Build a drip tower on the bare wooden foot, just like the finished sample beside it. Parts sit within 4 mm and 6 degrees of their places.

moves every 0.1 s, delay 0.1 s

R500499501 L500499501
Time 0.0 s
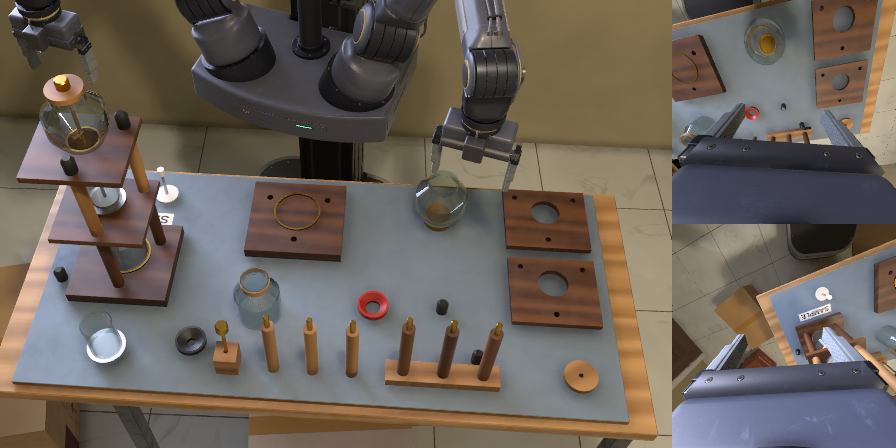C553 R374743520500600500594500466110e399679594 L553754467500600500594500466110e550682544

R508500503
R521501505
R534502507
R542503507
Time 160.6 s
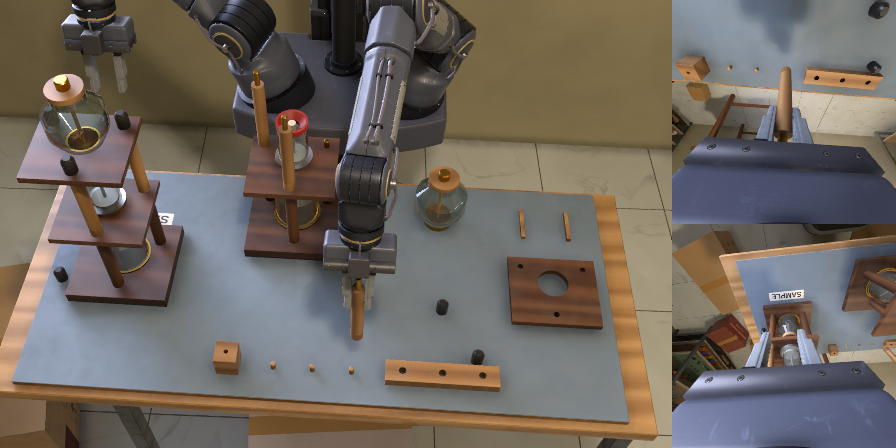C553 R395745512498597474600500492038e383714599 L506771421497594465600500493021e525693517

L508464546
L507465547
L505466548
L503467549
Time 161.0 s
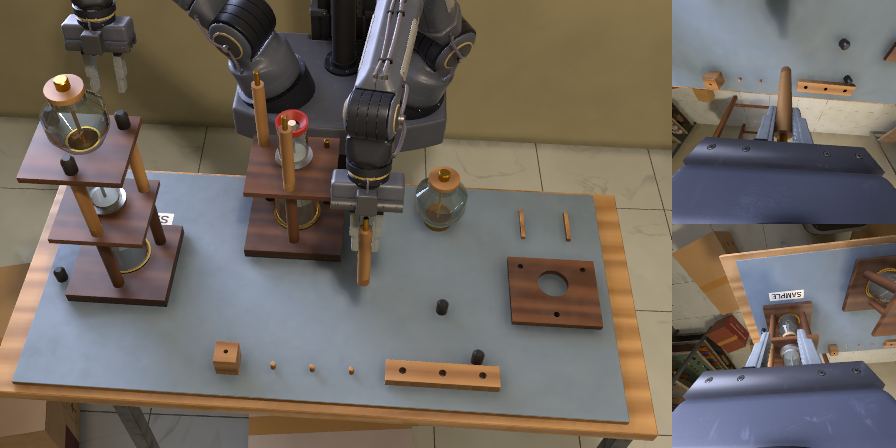C553 R395745512498597475600500492038e383714599 L509757439497594465600500493021e532681535

L500469550
L498472551e521487542
L495475551
L492476554
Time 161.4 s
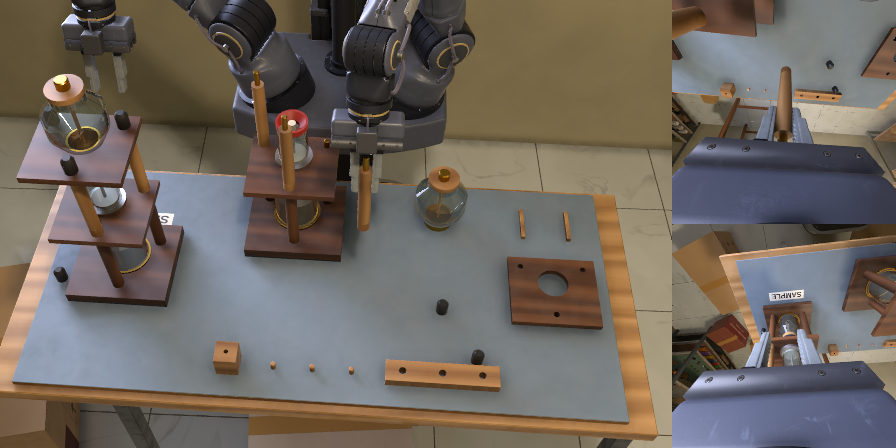C553 R395746512498597475600500492038e383714599 L508745460497594466600500493021e541675553

L489480553
L485483554
L483489550
L481493547
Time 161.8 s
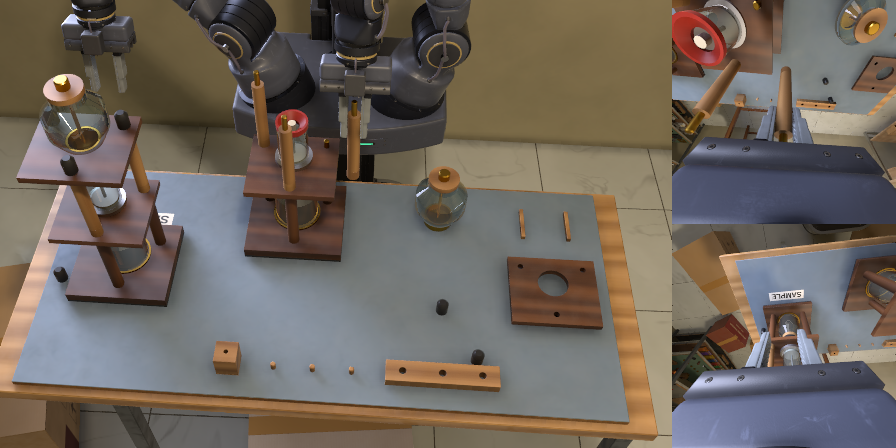C553 R395745512498597474600500492038e383714599 L502737481498594465600500493021e552674564

L481497541
L483499534
L487503525e499500509
L490505519
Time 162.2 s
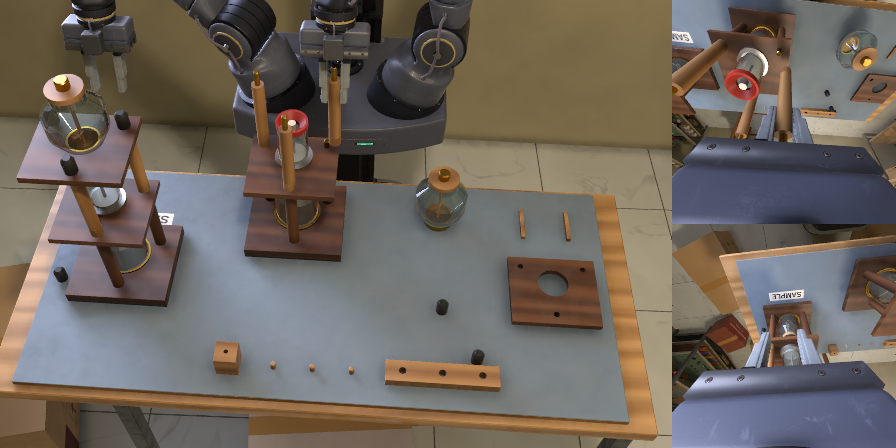C553 R395745512498597474600500492038e383714599 L494736497498594465600500493021e555674569

L495506510
L499506504
L501504500
L501503500
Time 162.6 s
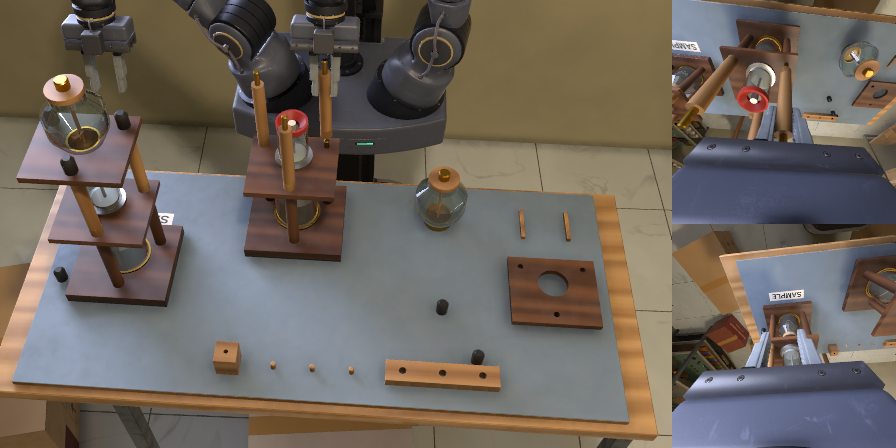C553 R395745512498597474600500492038e383714599 L492739501498594466600500493021e554674569

L501501500
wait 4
L502499500
hold
hold
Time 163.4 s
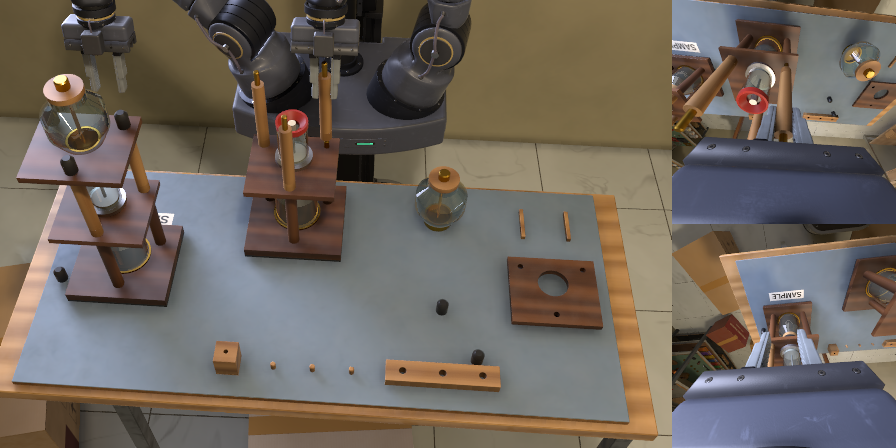C553 R395745512498597474600500492038e383714599 L492739500498594466600500493021e554674569

hold
L502502500
L502505500
L502505500
L501504501
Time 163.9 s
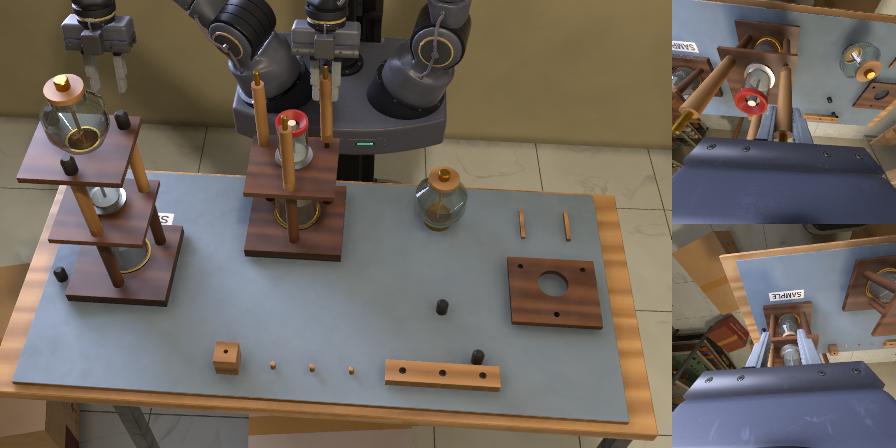C553 R395745512498597474600500492038e383714599 L492741500498594466600500493021e554674569

L501504501
L501505501
L501506500
L501507500
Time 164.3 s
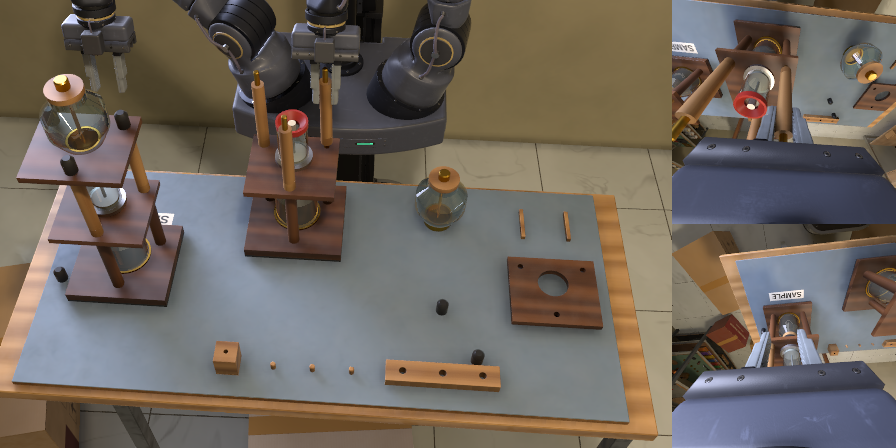C553 R395745512498597474600500492038e383714599 L492743500498594466600500493021e553674569

L501507501
L501507501
hold
L502502500
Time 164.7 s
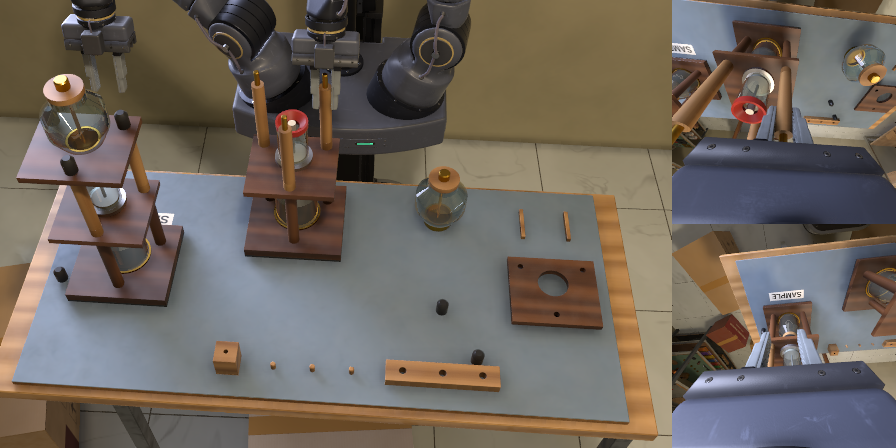C553 R395745512498597474600500492038e383714599 L492746500498594466600500493021e552674569

hold
hold
L501500501500500500540
L501500501500500500540
L501500500500500500540
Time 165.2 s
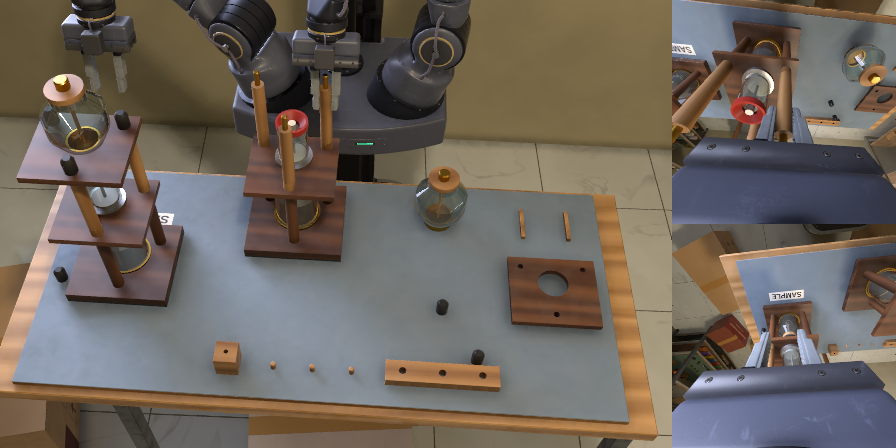C553 R395745512498597474600500492038e383714599 L492746500498594466600500493021e553674569

L502500500500500500540
L502499500500500500530
hold
hold
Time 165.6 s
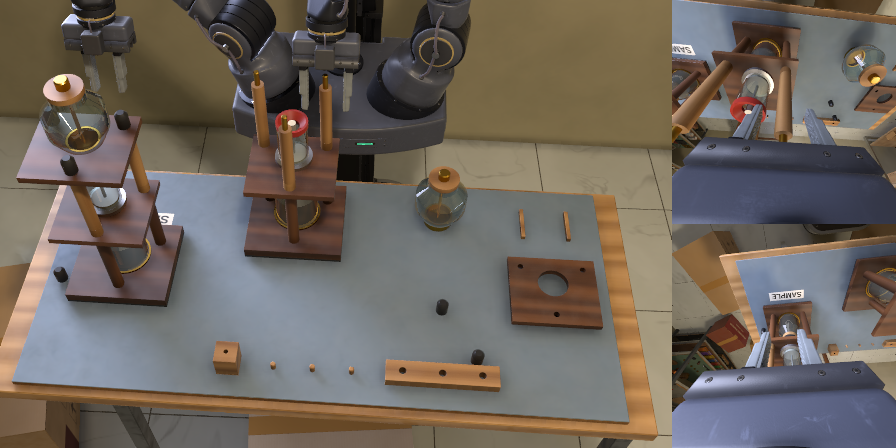C553 R395745512498597474600500492038e383714599 L492746500498594466600500493065e552674569

L501500501
L501493503
L502480508
L502465513
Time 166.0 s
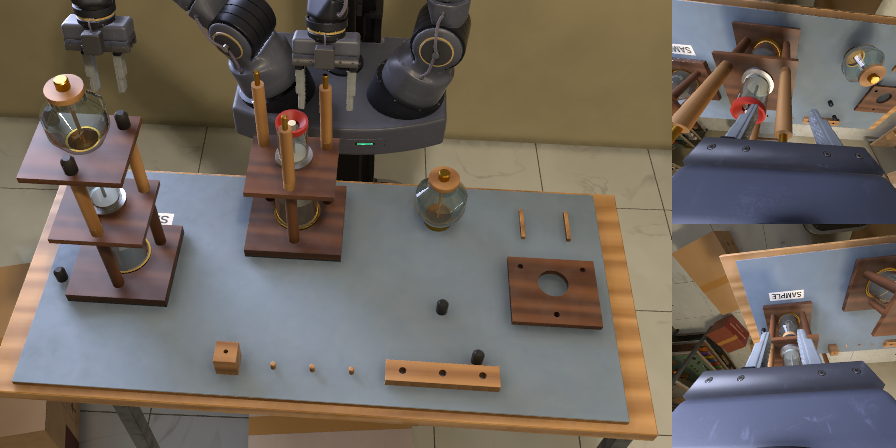C553 R395745512498597474600500492038e383714599 L492745500498594466600500493074e553674569

L503455517
L508454515
L517460509501500500500
L529471498502500500500
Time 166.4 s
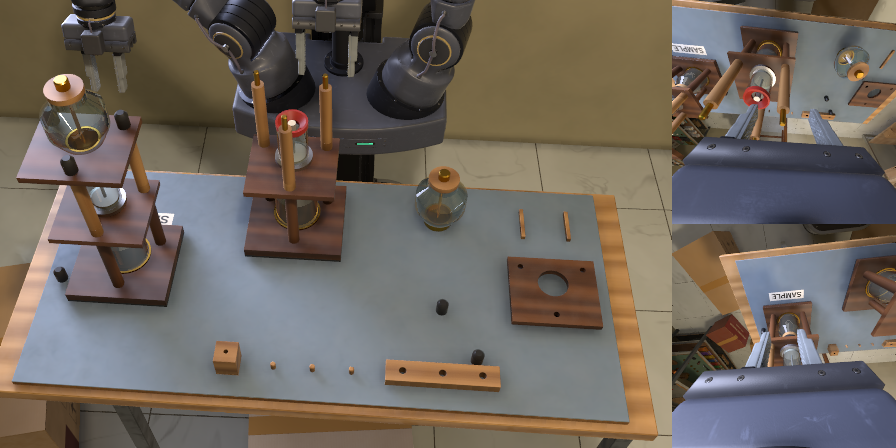C553 R395745512498597474600500492038e383714599 L493729506498594466600500492074e560675569

L541484487503500500500
L549496479504499500500
L550503477504500499500
L549506476504500499500
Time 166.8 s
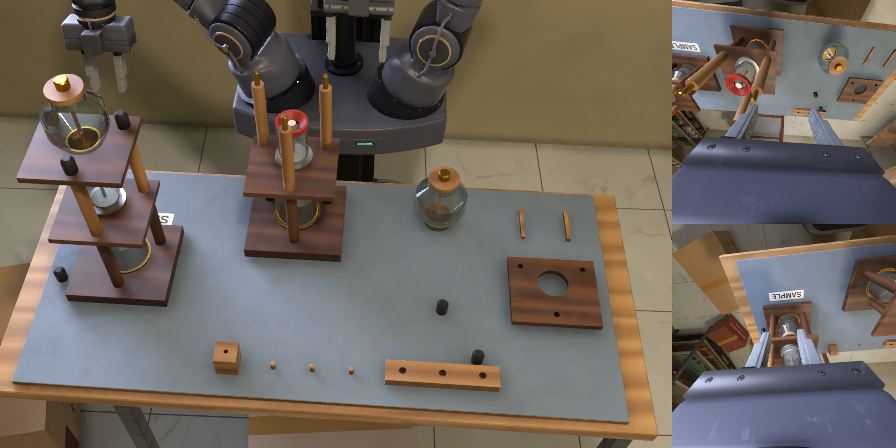C553 R395745512498597474600500492038e383714599 L508721502497595470600501493074e573677564

L548510475504500499500
L545515474504500500500e520509493
L544519474503500500500
L541523475503500499500
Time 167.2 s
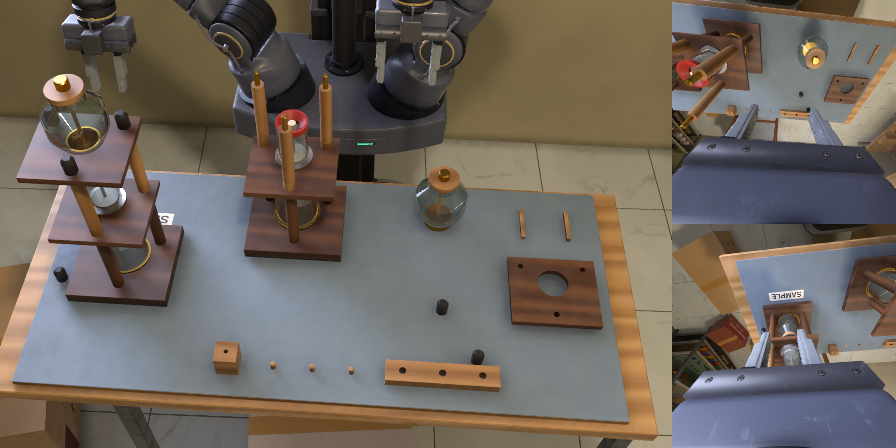C553 R395745512498597474600500492038e383714599 L528725492498597475600501493074e584681561

L541527474503499499500
L536530475504500499500
L534532476504500499500
L532534477503500499500
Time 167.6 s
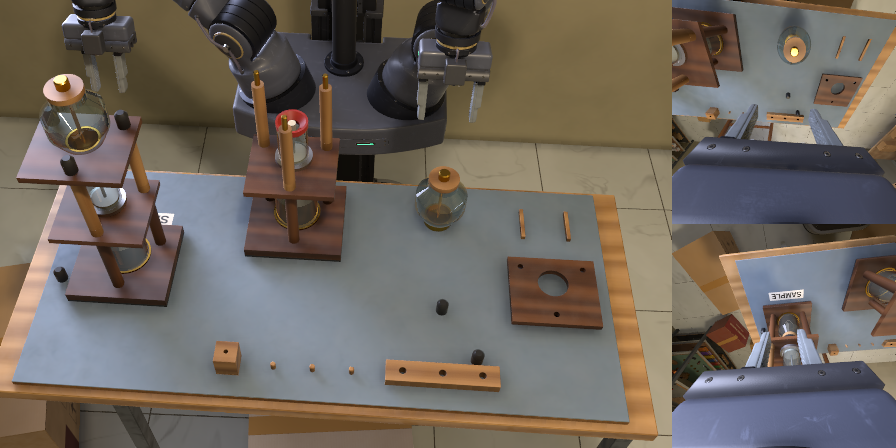C553 R396745512498597474600500492038e383714599 L546738480498598482600500492074e574677563

L530536477502500500500
L530539477503500500500
L529541478503500500500
L527542480503500499500
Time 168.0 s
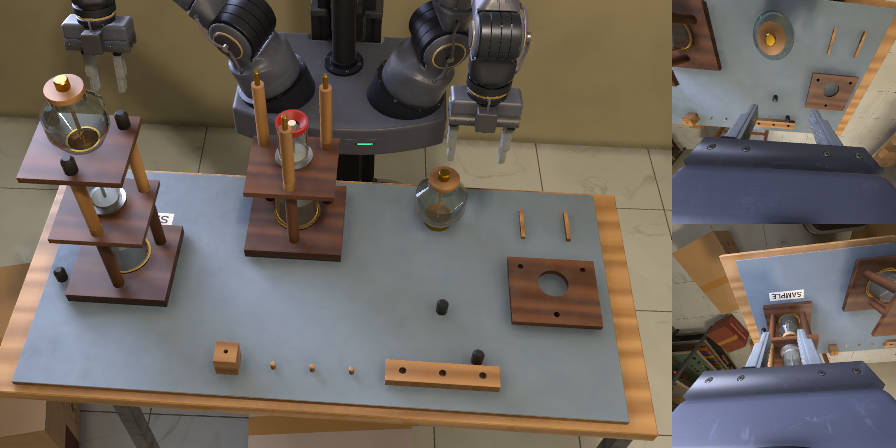C553 R395745512498597474600500492038e383714599 L557751472499599486600500493074e559675556

L527543481503500499500
L526542482503500500500e485512454
L526544482503500500500
L525544483503500500500
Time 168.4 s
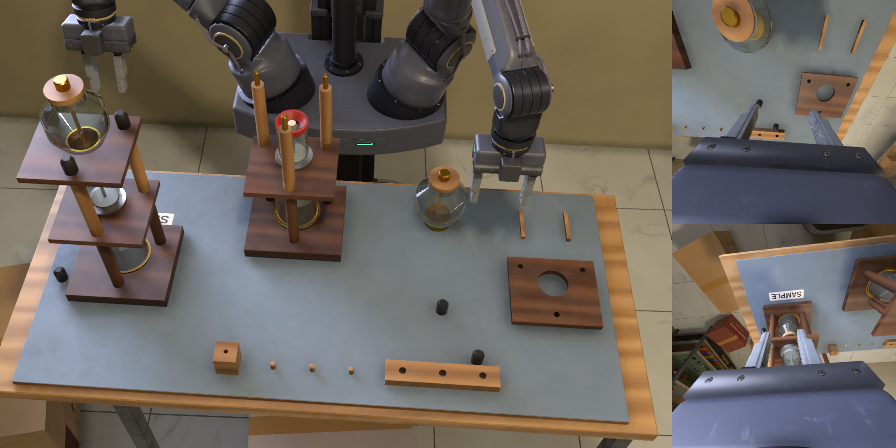C553 R395745512498597474600500492038e383714599 L568769464499600491600500493074e550678537

L526545483503500500500
L524543485503500500500
L522541487503500499500
L519536489502500499500
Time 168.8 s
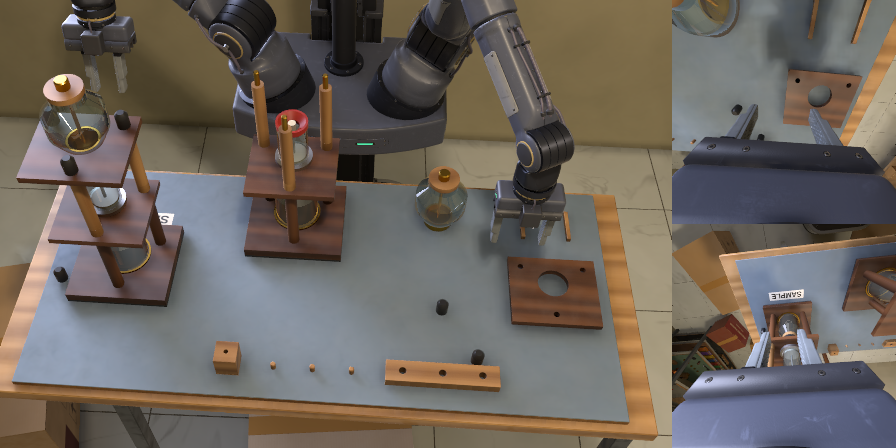C553 R395745512498597474600500492038e383714599 L579788456499600497600500493074e551688518

L516531492502500500500
L511526495
L505520498
L502513500e497508492
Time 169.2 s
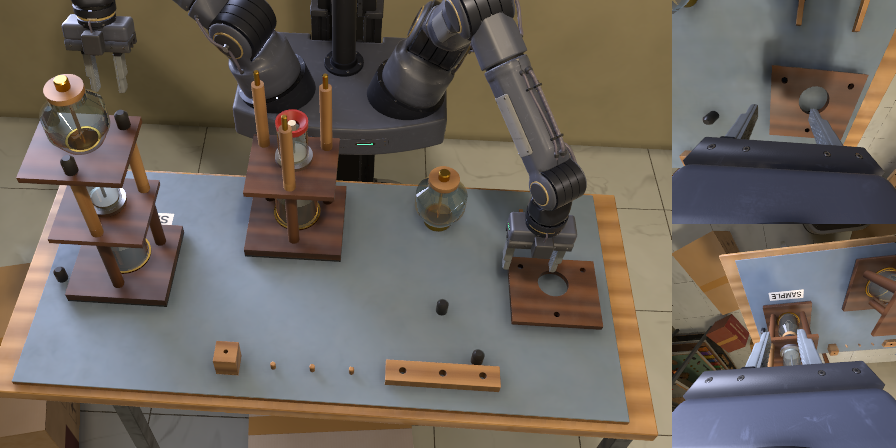C553 R395745512498597474600500492038e383714599 L585803453500600500600500493074e554697506

L500506501e496504496
hold
hold
hold
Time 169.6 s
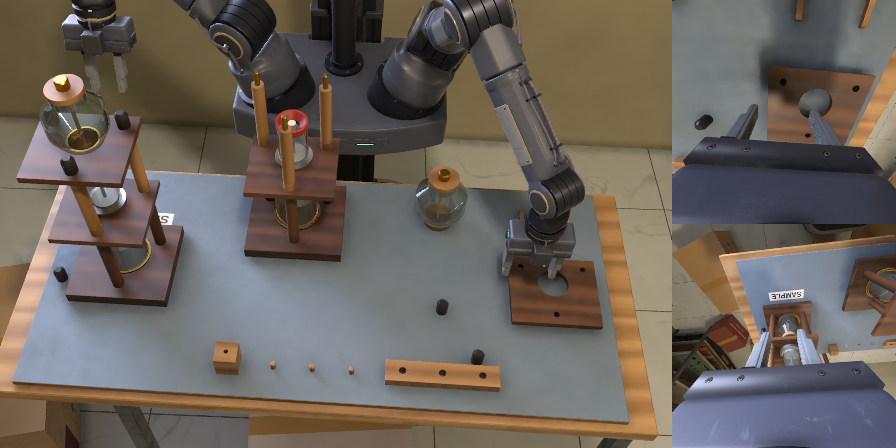C553 R395745512498597474600500492038e383714599 L585805453500600500600500493074e553698505

hold
hold
L500499501
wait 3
L500509502
L499518503
L500522502
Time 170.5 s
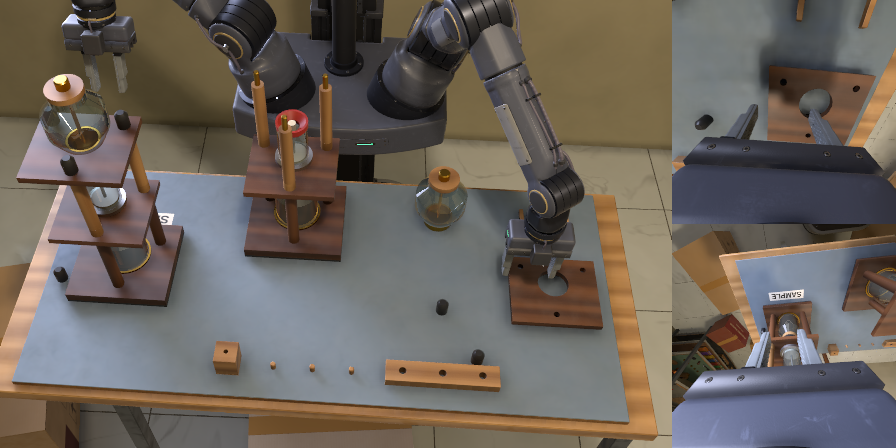C553 R395745512498597474600500492038e383714599 L585806453500600500600500493074e554699505

L500520501
L501516501
L500512501
L501507501
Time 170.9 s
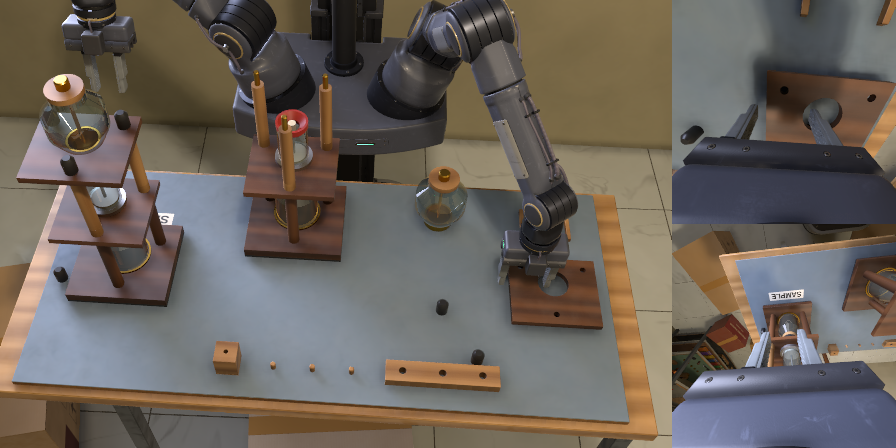C553 R395745512498597474600500492038e383714599 L585816453500600500600500493074e555703501

hold
hold
L500499501
L500499501500500499460
L500499501500500499460
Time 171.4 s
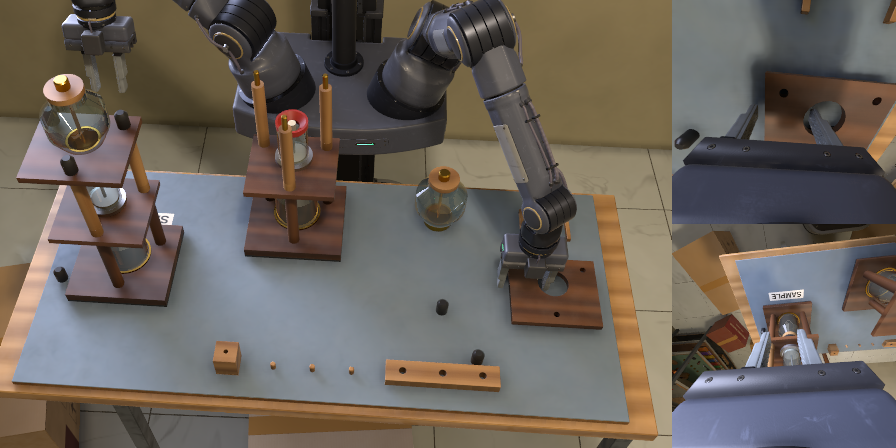C553 R395745512498597474600500492038e383714599 L585817453500600500600500493074e554704500

L500500501500500500460
hold
hold
L501499500500500500460
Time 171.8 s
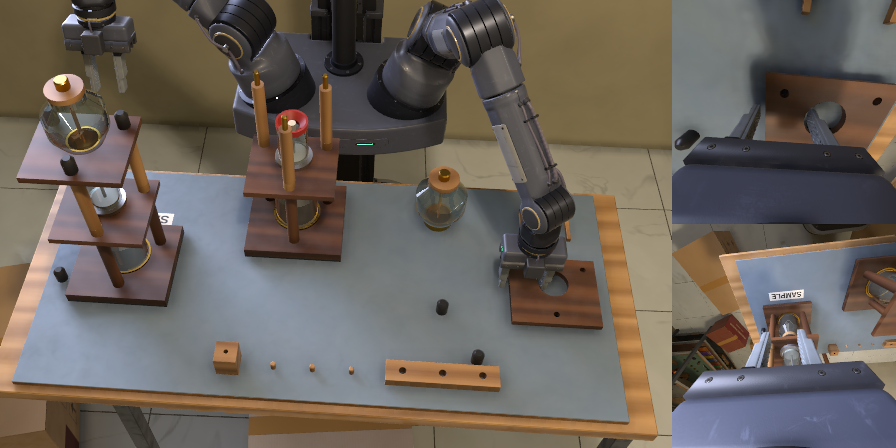C553 R395745512498597474600500492038e383714599 L585817453500600500600500493053e554704500

L501499500500500500490
L501499501500500500490
L500497501500500500490
L500490501
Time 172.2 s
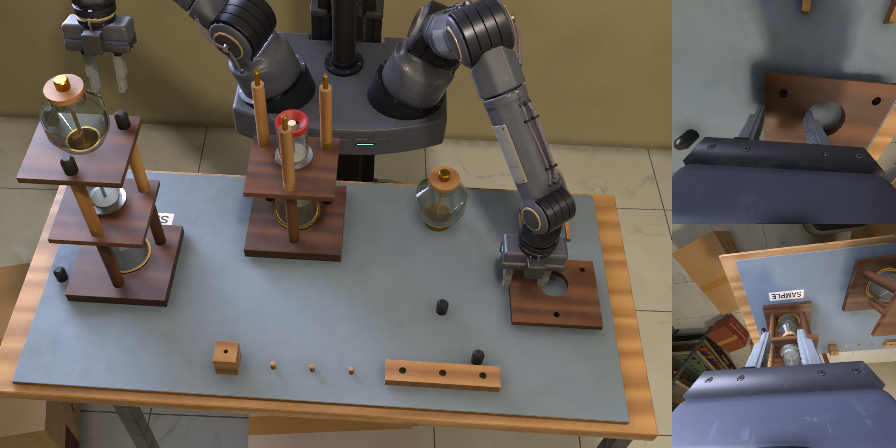C553 R395745512498597474600500492038e383714599 L585817453500600500600500493052e554704500

L500479501
L499466503
L497456506
L493449511e492473529
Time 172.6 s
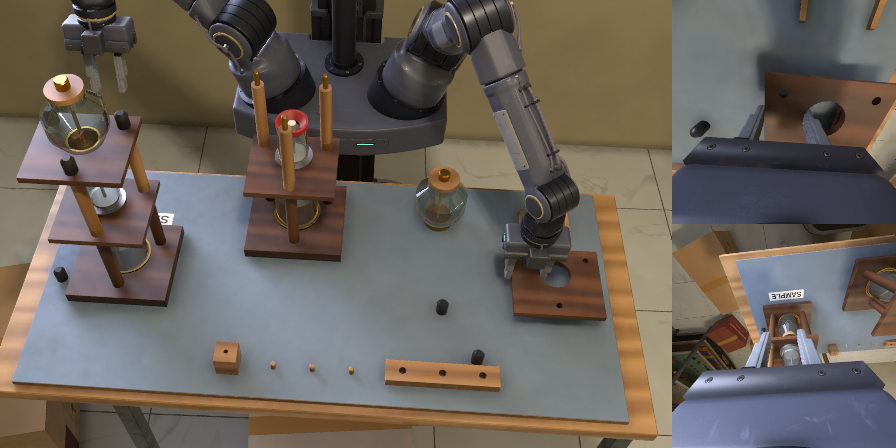C553 R395745512498597474600500492038e383714599 L584804454500600500600500493052e553697507

L490449516e491472534
L486450520e493472538
L484451524e495473543
L481453526e498475545
